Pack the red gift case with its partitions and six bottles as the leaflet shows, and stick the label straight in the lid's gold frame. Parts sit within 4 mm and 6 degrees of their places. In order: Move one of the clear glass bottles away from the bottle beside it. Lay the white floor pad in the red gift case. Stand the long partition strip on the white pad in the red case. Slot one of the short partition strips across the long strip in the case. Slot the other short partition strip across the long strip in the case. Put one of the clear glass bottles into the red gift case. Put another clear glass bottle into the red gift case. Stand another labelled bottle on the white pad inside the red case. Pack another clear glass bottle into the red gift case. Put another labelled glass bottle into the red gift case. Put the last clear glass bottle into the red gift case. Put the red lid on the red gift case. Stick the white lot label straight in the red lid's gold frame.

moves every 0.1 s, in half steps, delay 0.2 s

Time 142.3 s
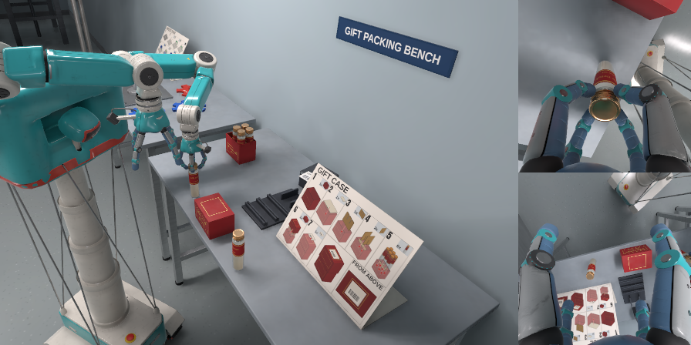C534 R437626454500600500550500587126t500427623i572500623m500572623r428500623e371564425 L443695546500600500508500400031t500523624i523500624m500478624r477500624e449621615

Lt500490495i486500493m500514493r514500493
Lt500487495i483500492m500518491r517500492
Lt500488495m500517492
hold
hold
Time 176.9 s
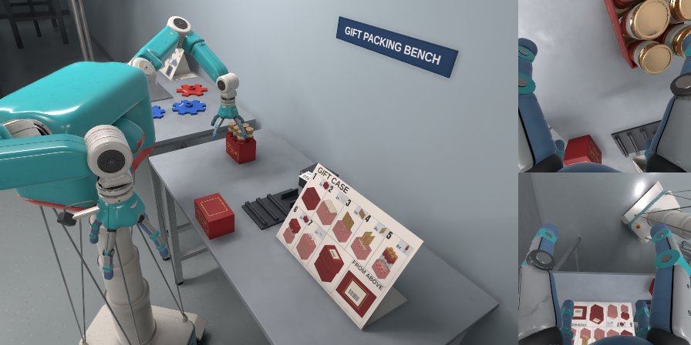C534 R439633379500600500522500598126t500427623i572500623m500572623r428500623e371577353 L474687593500600499567501574126t500595608i586500614m500413614r414500614e427597633

L492516391500540500500t500499501i504500498m500496498r496500498
L492516391500540500500
L491516389500540500500i509500495r491500495
L491516389500540500500i504500497
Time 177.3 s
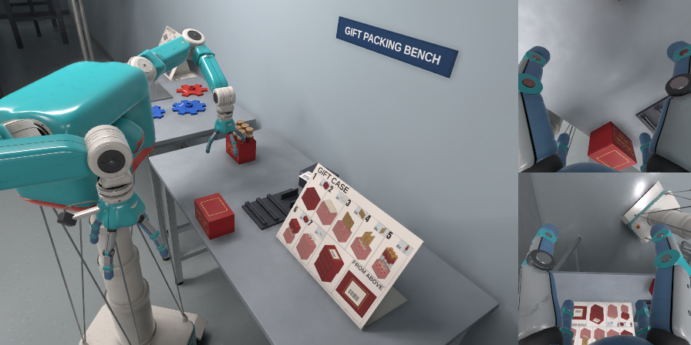C534 R439633379500600500522500598126t500427623i572500623m500572623r428500623e371577353 L472691569500600499587500549126t500587614i583500617m500417616r417500617e443609627

L491516389500540500500e578556430
L494516391500540500500e574552419
L494516391500540500500e569546410
L491516389500542500500
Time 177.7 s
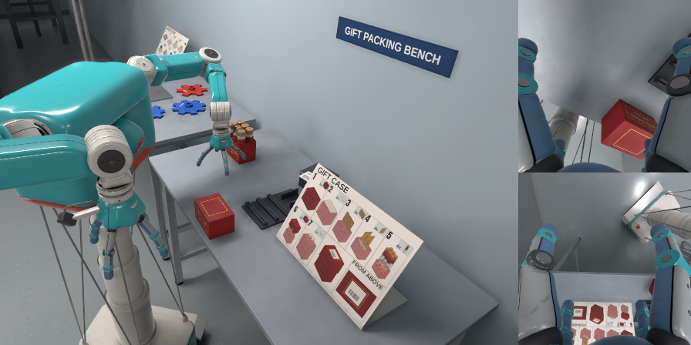C534 R439633379500600500522500598126t500427623i572500623m500572623r428500623e371577353 L470695544500600500598500521126t500589612i589500613m500411613r411500613e460622611

L491514389500542500500
L493512395500538500500
L493512408499534498500
L494510424499528498500
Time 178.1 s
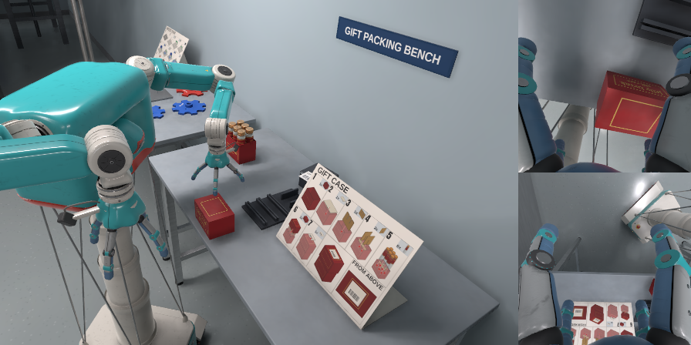C534 R439633379500600500522500598126t500427623i572500623m500572623r428500623e371577353 L468699520500600500599500489126t500589612i589500612m500411613r411500613e471631589

L495506445500520500500
L496502468498512501500
L498500488
hold
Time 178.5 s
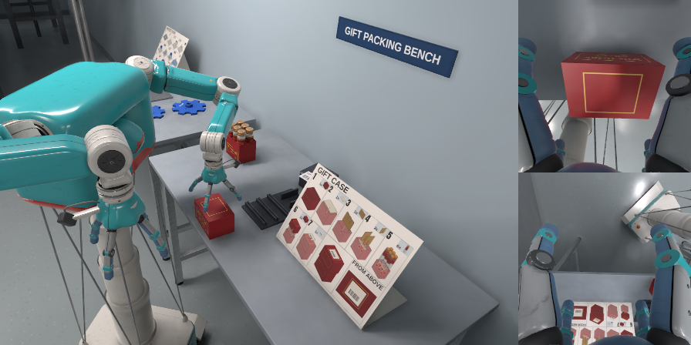C534 R439633379500600500522500598126t500427623i572500623m500572623r428500623e371577353 L467701506500600501596500472126t500589612i589500612m500411613r411500613e474634577

L499498503500500500500
hold
L498506501
L496518499
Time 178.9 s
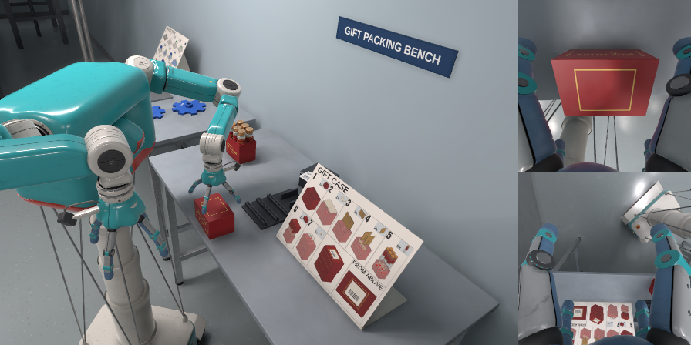C534 R439633379500600500522500598126t500427623i572500623m500572623r428500623e371577353 L467701505500600500595500470126t500589612i589500612m500411613r411500613e474634576

L494530500
L496536499
L497536499
L498532501
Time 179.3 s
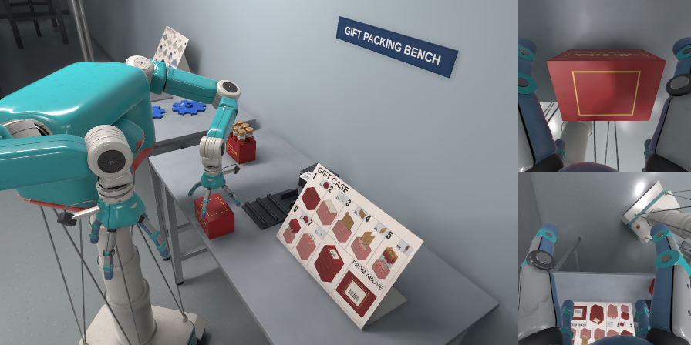C534 R439633379500600500522500598126t500427623i572500623m500572623r428500623e371577353 L466706504500600500595500470126t500589612i589500612m500411613r411500613e473638575

L501520502
hold
hold
L497498499t500495504i496500503m500504503r501500501
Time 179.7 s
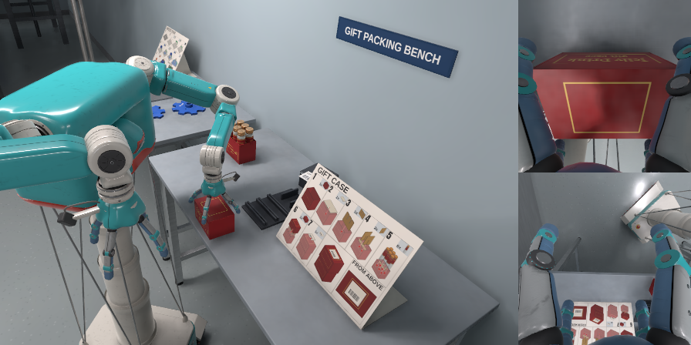C534 R439633379500600500522500598126t500427623i572500623m500572623r428500623e371577353 L466713504500600500595500470126t500589612i589500612m500411613r411500613e472641575

Lt500487509i488500508m500512508r509500506
Lt500486509i488500508m500514509
Lt500487507i488500508m500513508r511500507
Lt500490503i488500505m500503501r514500506
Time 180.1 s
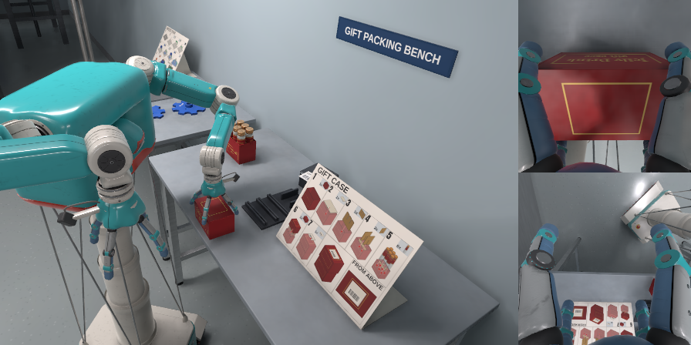C534 R439633379500600500522500598126t500427623i572500623m500572623r428500623e371577353 L466713504500600500595500470126t500579620i581500618m500420619r417500617e472641575

Lt500504497i500500499m500499499r509500503
Lt500502499i494500502m500509504r505500502
Lt500497501i490500504m500517506r507500503
Lt500490504i484500506m500519507r509500504
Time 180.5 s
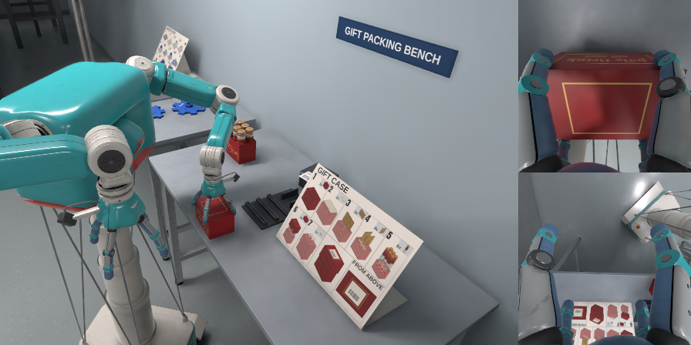C534 R439633379500600500522500598126t500427623i572500623m500572623r428500623e371577353 L466713504500600500595500470126t500577620i577500620m500422620r424500620e472641575

Lm500515505r509500504
hold
Lm501513504
Lm501514505
L500496500t500495502i489501504m501512504r507501502
L498480501t500496501i491501503m501509503r504501501e506484498
L499462503t500497501i493501503m501508503r502501501
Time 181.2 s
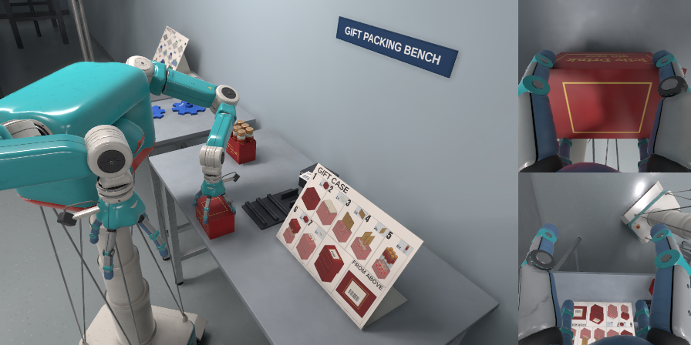C534 R439633379500600500522500598126t500427623i572500623m500572623r428500623e371577353 L466712504500600500595500470126t500574622i575500621m500426622r425500621e472640575

L500442506t500497501i494501503m501506503r500501501
L501428515t500498501i495501502m501506502r500501500
L503424535i495501502m501506502r501501501
L508428556i495501502m501505502r502501501
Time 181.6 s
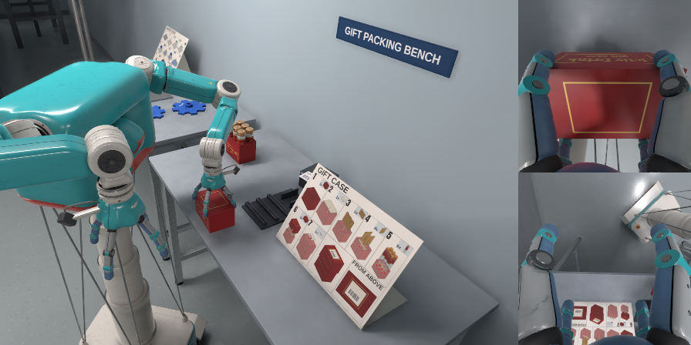C534 R439633379500600500522500598126t500427623i572500623m500572623r428500623e371577353 L466703505500600500595500470126t500575621i576500621m500425622r423500621e474636576

L510440581i496501502m501505502r502501501
L511454599500498500500i496501502m501505502r502501501
L515460609t500498501i496502502m501505502r501501500
L516462613i495502502m501505502r501501500
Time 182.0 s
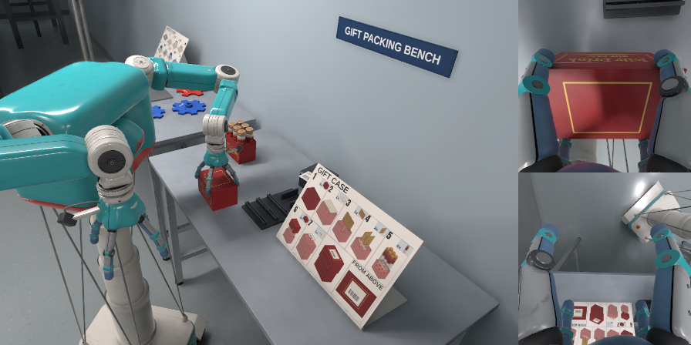C534 R439633379500600500522500598126t500427623i572500623m500572623r428500623e371577353 L469689522500600500596500470126t500575621i576500621m500425621r423500620e470623595

L514464613502498499500i495502502m501504502r501501500e433440598
L514464613i495502502m501504502r501501501e425440586
L516462613i496502502m501505502r501501501e418438577
L516464613i496502502m501505503r501501501
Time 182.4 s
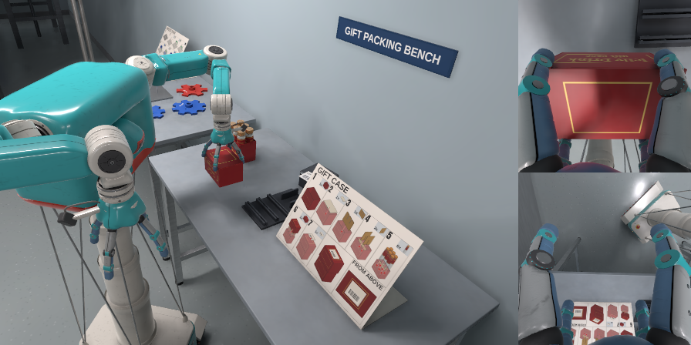C534 R439634379500600500522500598126t500427623i572500623m500572623r428500623e371577353 L473682544500600500596500472126t500575621i576500621m500424621r422500620e460614612

L516464615500498500500i496502502m501505503r502501501
L513464611i495502502m501505502
L516462613i495502502m501506502
L516464613502498499500i495502502m502505502
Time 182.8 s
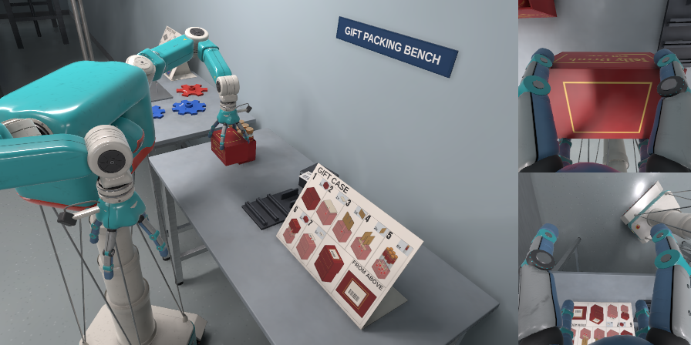C534 R439633379500600500522500598126t500427623i572500623m500572623r428500623e371577353 L477674572500600499596500473126t500575621i577500621m500424622r422500620e437598629

L516464613i496502502m502505502r501501500
L516462615i496502502m502505502r501501500
L516462613i496502502m502505502r501501500
L515466611500498500500i495502502m502505502r501501501
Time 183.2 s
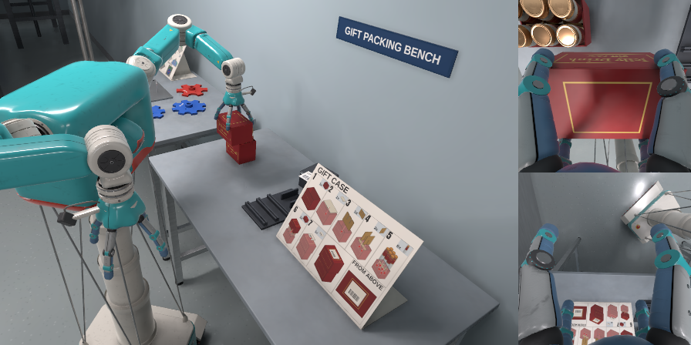C534 R439633379500600500522500598126t500427623i572500623m500572623r428500623e371577353 L481667593500600500596500474126t500575621i577500621m500424621r422500620e425591632

L514476601i495502502m502504502r501501501
L512490589i495502502m502504502r501501501
L508514565i496502502m502505502r502501501
L505532541502498499500i496502501m502505502r502501500
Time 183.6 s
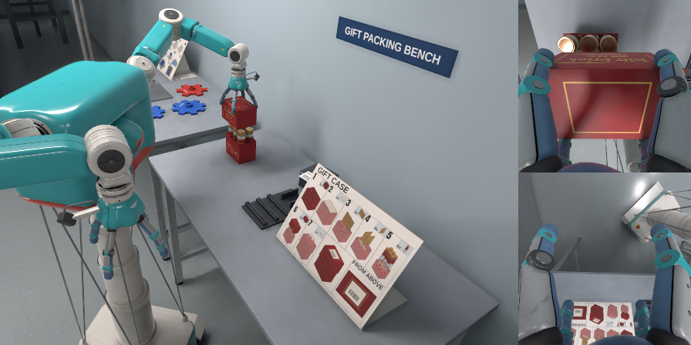C534 R439633379500600500522500598126t500427623i572500623m500572623r428500623e371577353 L485662616500600499597500475126t500575621i576500621m500424621r422500620e417586633

L502538520i496502501m502505502r502501500
L501534508i496502502m502505502
L498520501i496502502m502505502r501501501
Li496502502m502505502r500501501
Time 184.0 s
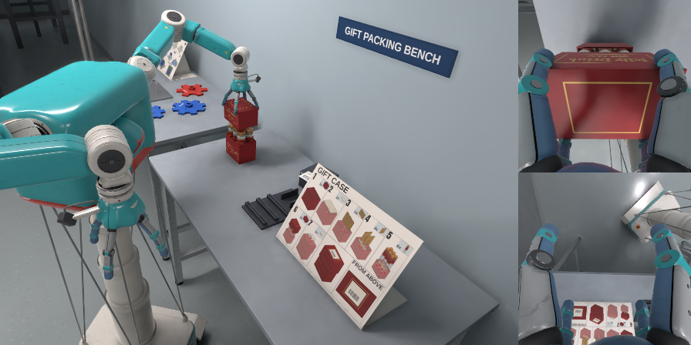C534 R439633379500600500522500598126t500427623i572500623m500572623r428500623e371577353 L486670624500600500597500475126t500575621i576500621m500424621r423500620e419589634

Li496502502m502504502r501501501
Li496502502m502504502r501501501
L500498500i496502502m502504502
L501508502498500501500i495502502m502505502
L501520504i495502502m502505502
